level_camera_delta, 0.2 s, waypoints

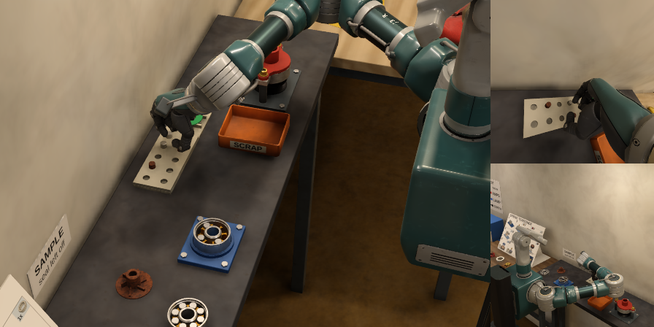R -132 981 1145, -11 99 -3, -63 -5 78, 10, tips 17 29 107, 18 65 108, 6 44 74, -10 40 66, -22 39 59. Camera 1025, 0 67 74, 100 -1 0

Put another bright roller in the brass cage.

R492505526500506500501t500500500i500501500m500501500r500501499l500500499
